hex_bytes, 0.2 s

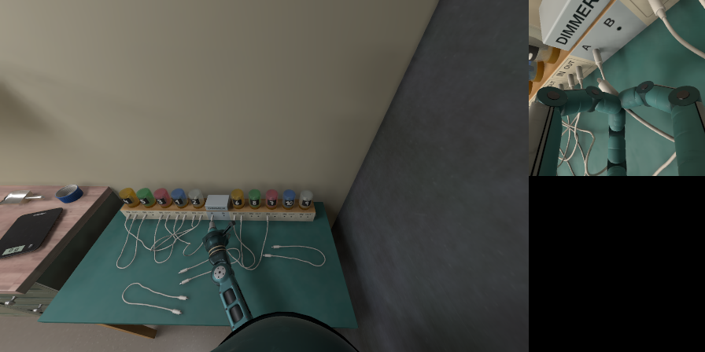R -217 727 422, -27 61 74, 28 79 -55, 0, tips 0 -4 134, 9 5 138, -9 5 138. Base. Head 17 43. Camera 801, 0 68 73, 100 0 0

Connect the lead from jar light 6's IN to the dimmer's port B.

8877BC8CC7EF93C939DD9800800800800800800800800800800800800800800
